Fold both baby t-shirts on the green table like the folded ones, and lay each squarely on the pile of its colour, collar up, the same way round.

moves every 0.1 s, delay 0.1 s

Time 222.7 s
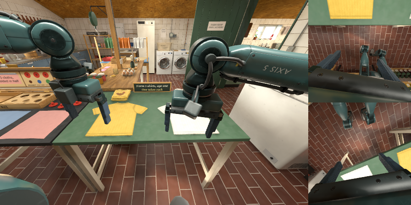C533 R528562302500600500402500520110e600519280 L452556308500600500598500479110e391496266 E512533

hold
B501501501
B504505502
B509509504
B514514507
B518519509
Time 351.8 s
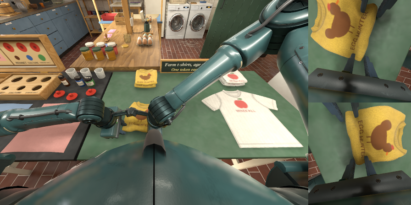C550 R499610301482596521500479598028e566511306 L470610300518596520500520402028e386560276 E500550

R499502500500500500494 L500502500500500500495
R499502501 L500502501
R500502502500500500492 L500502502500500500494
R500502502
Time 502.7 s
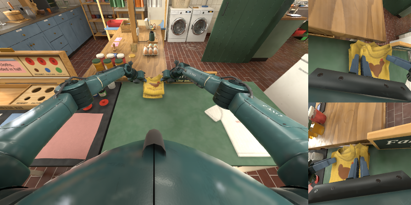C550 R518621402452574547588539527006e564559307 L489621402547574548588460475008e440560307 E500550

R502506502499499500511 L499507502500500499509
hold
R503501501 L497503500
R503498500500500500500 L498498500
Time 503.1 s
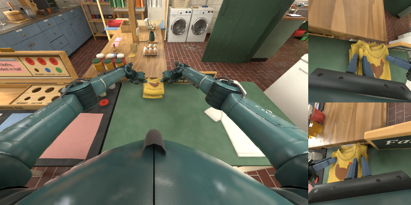C550 R519623402451574546587540527017e560560306 L489622402548574548588459476017e442561306 E500550

R505496499500500500509 L496496500500500500509
R507495498 L493495499
R509493497 L491493496
R512491494 L488491494e473492499
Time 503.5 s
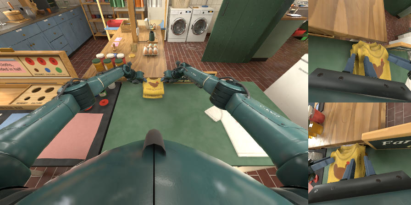C550 R521621402451574546587540527026e568559306 L486621402548574548588459476026e436560306 E500550

R515488492 L486488493
R516486491 L485485491
R516484489 L484484489
R515484488 L485483489
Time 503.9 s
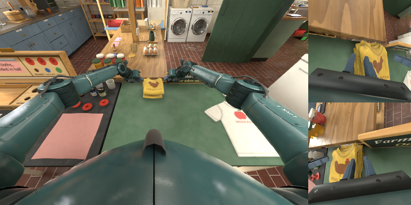C550 R528616399452574546587540527026e582556304 L480616398547574548588459476026e423555305 E500550

R514485490 L487484490
R508491494 L493491494
hold
L500501500
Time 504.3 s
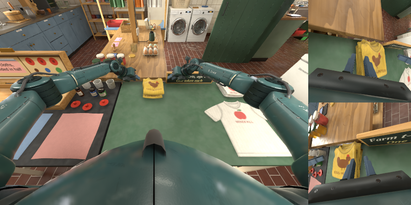C550 R532611395452574546587540527026e589554303 L476610395548574548588459476026e417553303 E500550

hold
R500499499 L500499499500501501500
R500497492499498497500 L500497493500503503500
R500494484499495494500 L500494485500505506500
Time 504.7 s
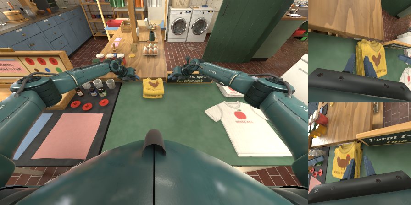C550 R532611395452575546587540527026e590553302 L476610395547574547588460475026e416552303 E500550

R500490474500493490500 L499491475499508510500
R500490465500491488500e522476494 L499489467499510513500e481476495
R501491462500490487500 L499490463499511514500
R501493461499489486500 L499492462499511514500
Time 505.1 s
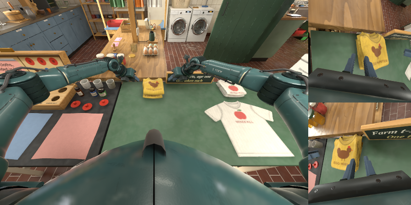C550 R532606383459581541589527537026e599544300 L475607383540581542590474464026e408543301 E500550

R500494461499489485500 L499495462499512514500
R500496461499489486500 L499497462499512515500
R500498461499489487500 L500498463499513514500e492484496
R500501462498487488500 L500500464498513512500e493487496
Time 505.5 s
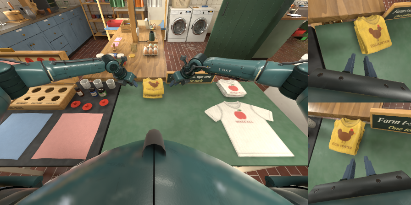C550 R532604366470589535585509551026e604538297 L474604367529589535585493449026e403536298 E500550

R500503463497486490500e504494498 L499503464497514510500e494491496
R499504463497484491500e505493497 L500505463497516509500e493493495
R500507463497484491500 L500507463497516509500e496495497
R500508464497484491500 L500508464497516509500
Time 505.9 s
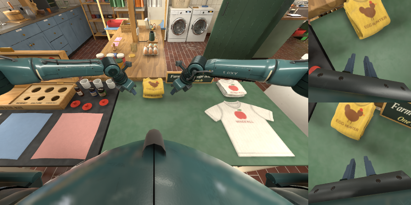C550 R532605350478594526573498568026e606534295 L474606351522594527572503431026e401533296 E500550

R500510463497484491500 L499509464497516509500
R500510464497484492500 L499510464496516508500
R500510465497484492500 L500510465496516508500
R500511465497484492500 L500511466497516509500
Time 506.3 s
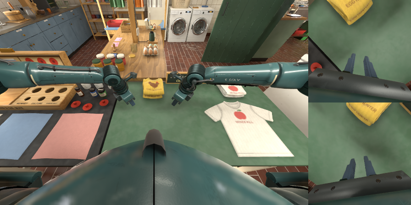C550 R532609335485597518554493584026e607534295 L473610335515597518553507416026e400533296 E500550

R499511463496483492500 L500512464497516508500e503497502
R500512461496483493500e497500502 L500513461496516506500e504499502
R500513461495484494500e498501502 L500513461495517506500
R500514461495483495500e496502503 L500514461495517506500
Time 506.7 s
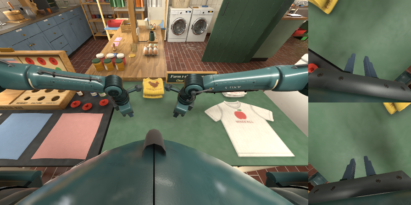C550 R532613319492599510531493595026e606534296 L473614319508599511531508405026e401532297 E500550

R500516462495483495500 L500516463495517506500
R500516465495484495496 L500516465495516505496
R500513472496487496500 L500514472495513504500
R500509481497490497500 L500510480496510503500
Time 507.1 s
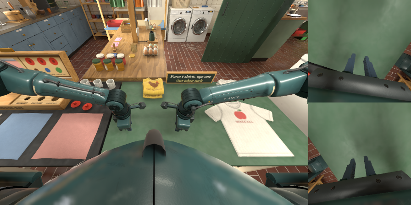C550 R532620304498600501507499600022e603537298 L473621304502600503506503400022e404535298 E500550

R500505490 L500505490
hold
R500500500500500500500 L500500500500500500500
hold
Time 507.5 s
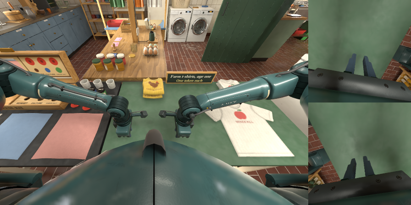C550 R532622300500600500501500600022e602538298 L473623300500600500500500400022e405536299 E500550

hold
B499498500
B499496500
B499494500
B499491500
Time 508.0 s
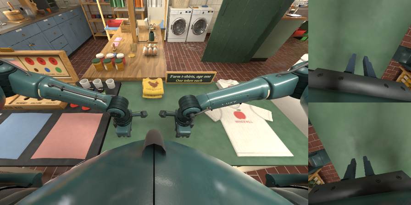C550 R532622300500600500501500600022e602538298 L473623300500600500500500400022e405536299 E500550

B498488500
B498485500
B497483500
B497481500
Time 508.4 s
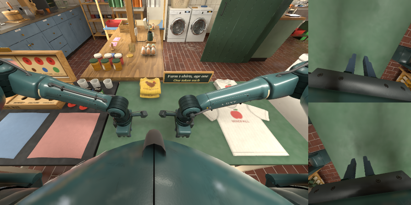C550 R532622300500600500501500600022e602538298 L473623300500600500500500400022e405536299 E500550

B497479500
B496476500
B496474500
B495472500
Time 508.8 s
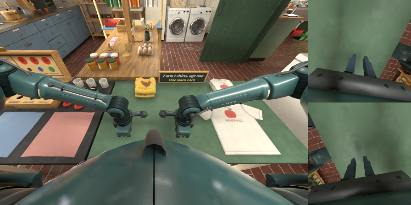C550 R532622300500600500501500600022e602538298 L473623300500600500500500400022e405536299 E500550

B495471500
B495469500
L500500500 B495467499
B494465499
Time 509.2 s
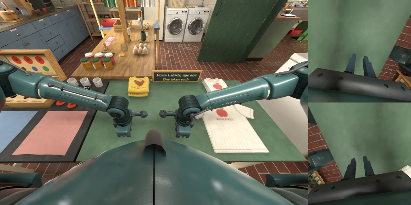C550 R532622300500600500501500600022e602538298 L473623300500600500500500400022e405536299 E500550

B494463500
B494463500
B494462500
B494461500
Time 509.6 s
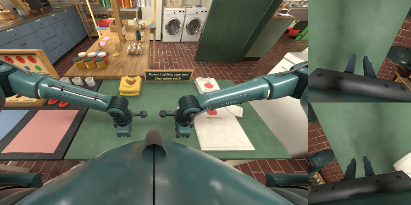C550 R532622300500600500501500600022e602538298 L473623300500600500500500400022e405536299 E500550

B494460500
B494460500
B493459500
B493459500
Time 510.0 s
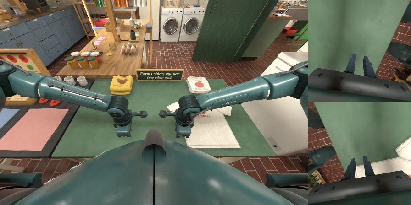C550 R532622300500600500501500600022e602538298 L473623300500600500500500400022e405536299 E500550

B493459499
B494460499
B494460500
B494460500
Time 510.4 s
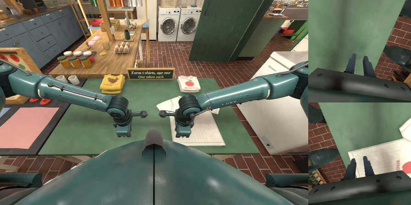C550 R532622300500600500501500600022e602538298 L473623300500600500500500400022e404536299 E500550

B493460500
B494462500
B494464500
B494465500
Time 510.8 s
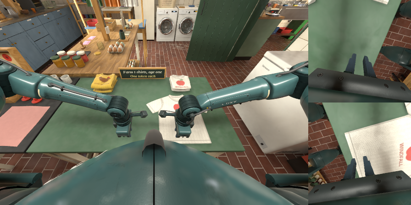C550 R532622300500600500501500600022e602538298 L473623300500600500500500400022e404536299 E500550

B494465500
B495466500
B495469500
B495471500
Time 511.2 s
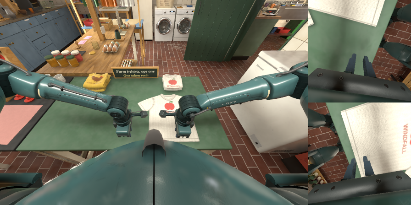C550 R532622300500600500501500600022e602538298 L473623300500600500500500400022e404536299 E500550

B496472500
B496474499
B496477499
B496479500
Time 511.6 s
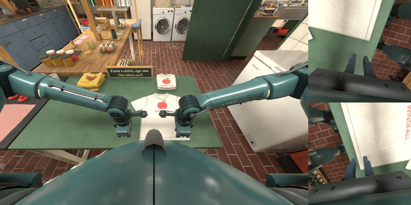C550 R532622300500600500501500600022e602538298 L473623300500600500500500400022e404536299 E500550

B497481500
B498483500
B498486500
B498489500
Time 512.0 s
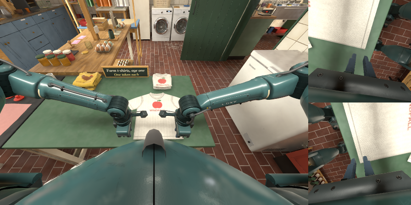C550 R532622300500600500501500600022e602538298 L473623300500600500500500400022e404536299 E500550

B499492500
B499494500
hold
hold
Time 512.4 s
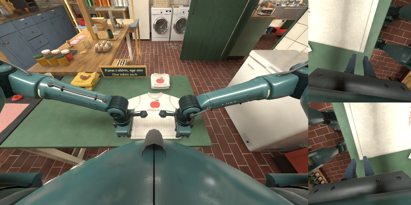C550 R532622300500600500501500600022e602538298 L473623300500600500500500400022e404536299 E500550

hold
hold
hold
R502503502 L502503500
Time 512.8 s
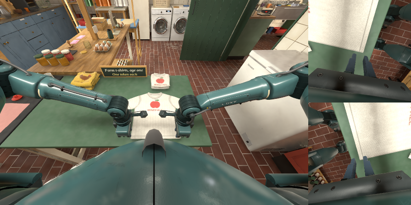C550 R532622300500600500501500600022e602538298 L473623300500600500500500400022e404536299 E500550

R504507504 L503506500
R506512506 L505510501
R506515506 L506514501
R505518505 L505516500
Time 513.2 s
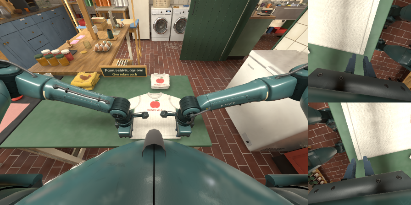C550 R534626302500600500501500600022e603540297 L475627301500600500500500400022e407539300 E500550

R504518503 L502516501
R502515502 L501514500
R500510501501499500500 L501510500
R500506501 L500505500
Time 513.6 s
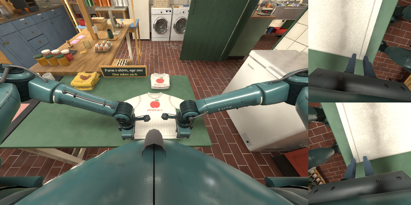C550 R535633303500600500500500600022e603543297 L476633301500600500500500400022e409543301 E500550

R500502500500500500500
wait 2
L500500500
R500501500 L500501500
R500502500 L500503500
